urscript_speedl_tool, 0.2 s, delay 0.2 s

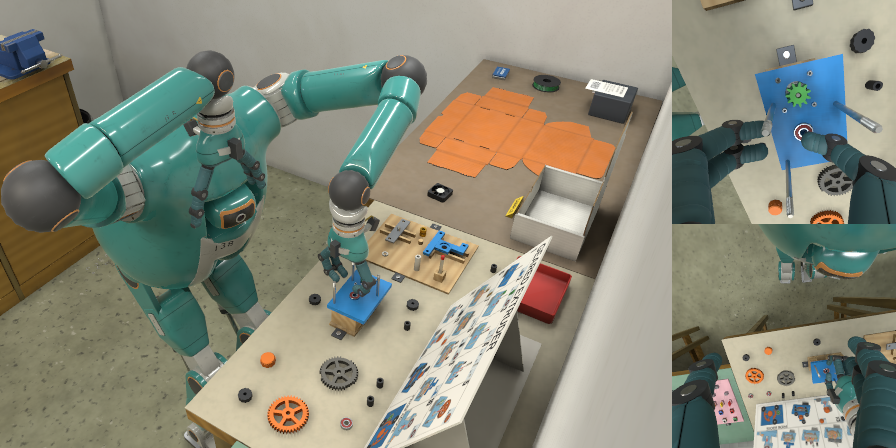R -188 637 842, 0 100 0, 61 0 79, 126, tips 0 -75 146, 12 74 147, -12 74 147. L 28 861 852, 1 100 0, 69 -1 -72, 31, tips 0 25 134, 12 -22 132, -12 -22 130. Base. Camera 1783, 0 64 77, 100 -1 0

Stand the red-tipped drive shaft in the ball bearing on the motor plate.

speedl(in_tool([0.000, 0.000, 0.000, 0.00, 0.00, 0.00]), a=5) # right
rq_move(0) # right
set_thumb([0.000, 0.000, 0.000]) # right
set_index([0.000, 0.000, 0.000]) # right
set_middle([0.000, 0.000, 0.000]) # right
speedl(in_tool([0.079, 0.034, -0.141, -0.01, 0.00, -0.04]), a=5) # left
rq_move(198) # left
set_thumb([0.000, -0.004, -0.006]) # left
set_index([0.000, 0.000, 0.000]) # left
set_middle([0.000, 0.000, 0.000]) # left
set_base([0.000, 0.000, 0.00])
